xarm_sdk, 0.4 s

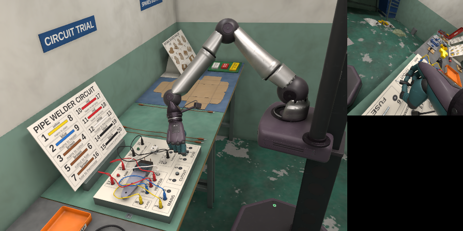R 403 288 875, -14 -6 -99, -44 90 1, 1, tips 17 35 106, 19 56 108, 7 45 65, -10 42 58, -22 42 52. Base. Camera -59 1083 1591, 46 -73 -50, -86 -50 -7
arm.set_servo_cartesian([402.9, 287.9, 874.7, 179.4, -8.6, -153.8])
arm.set_gripper_position(5)
arm.move_thumb(17.5, 34.9, 106.0)
arm.move_index(18.9, 56.0, 107.9)
arm.move_middle(6.7, 44.9, 64.6)
arm.move_ring(-10.2, 41.9, 57.5)
arm.move_little(-21.7, 41.6, 52.0)
base.move(0.0, 0.0, 0.0)

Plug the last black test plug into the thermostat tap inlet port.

arm.set_servo_cartesian([408.6, 287.2, 904.6, 175.2, 2.8, -168.8])
arm.set_gripper_position(0)
arm.move_thumb(18.2, 38.3, 104.6)
arm.move_index(19.5, 52.1, 105.9)
arm.move_middle(6.7, 44.4, 64.9)
arm.move_ring(-10.6, 41.4, 58.0)
arm.move_little(-21.1, 41.1, 52.4)
base.move(0.0, -0.1, 0.0)
